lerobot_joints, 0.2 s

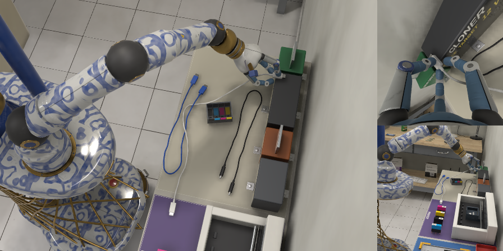R joints -37 54 29 79 -93 47 -77, 569 489 93, 74 15 -65, -63 -16 -76, 19, tips 0 -18 145, 15 8 146, -16 8 146. Torso joints 507. Base. Camera 680 -269 1303, -21 37 -90, 91 41 -4
{"j1.pos": -36.9, "j2.pos": 53.9, "j3.pos": 28.7, "j4.pos": 79.2, "j5.pos": -93.4, "j6.pos": 47.2, "j7.pos": -76.6, "grip.pos": 13, "thumb_x.pos": 0.0, "thumb_y.pos": -18.1, "thumb_z.pos": 145.1, "index_x.pos": 15.3, "index_y.pos": 7.6, "index_z.pos": 145.9, "middle_x.pos": -15.5, "middle_y.pos": 7.8, "middle_z.pos": 146.2, "t1.pos": 507.1, "forward.pos": 0.0, "left.pos": 0.0, "turn_left.pos": 0.0}

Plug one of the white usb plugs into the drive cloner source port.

{"j1.pos": -36.8, "j2.pos": 54.4, "j3.pos": 28.8, "j4.pos": 78.7, "j5.pos": -93.0, "j6.pos": 47.1, "j7.pos": -77.3, "grip.pos": 12, "thumb_x.pos": 0.0, "thumb_y.pos": -20.9, "thumb_z.pos": 146.6, "index_x.pos": 11.8, "index_y.pos": 6.7, "index_z.pos": 146.6, "middle_x.pos": -11.6, "middle_y.pos": 6.6, "middle_z.pos": 146.2, "t1.pos": 506.8, "forward.pos": -0.1, "left.pos": 0.1, "turn_left.pos": 0.0}
